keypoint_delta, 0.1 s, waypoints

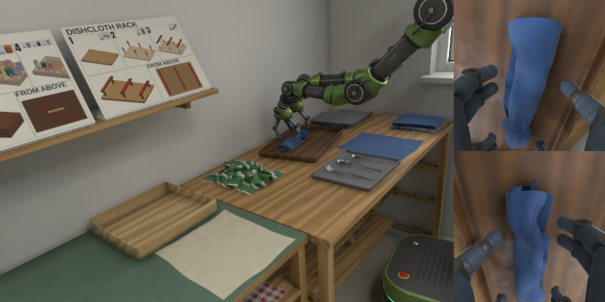R 305 574 1764, 14 99 -7, 86 -16 -49, 66, tips 0 -42 145, 12 41 147, -12 41 147. L 233 575 1662, 14 99 -8, -86 16 49, 75, tips 0 47 146, 12 -45 147, -12 -46 147. Base. Camera 635, -4 35 94, 99 12 0

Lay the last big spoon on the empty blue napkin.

R500496500497501502504499497t500499500i500500500m500500500 L500496500497500503504498497t500501500i500500500m500500500 B500500500
